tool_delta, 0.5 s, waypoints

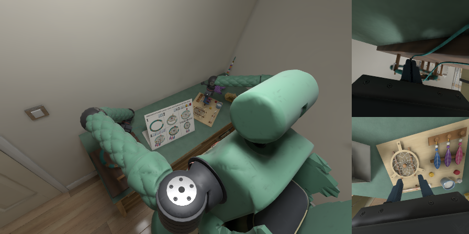R 432 960 1044, 0 100 -1, 48 1 88, 41. L -249 1082 624, -20 44 -88, 98 0 -22, 2. Base. Camera 1130, 12 76 64, 99 -16 0

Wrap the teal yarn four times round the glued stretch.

R500500500 L485530552487496494502 B500500500
